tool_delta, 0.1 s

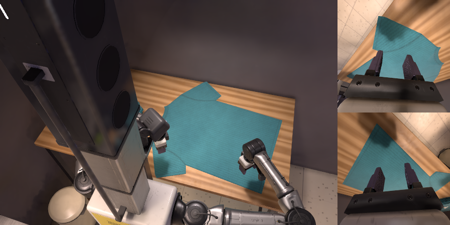R 294 1272 631, 0 100 0, -88 0 -48, 50. L -125 1263 757, 0 100 0, -31 0 95, 51. Base. Camera 1450, -5 79 61, 100 6 0

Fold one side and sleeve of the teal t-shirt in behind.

R514486519500500484500 L504489523500500518500
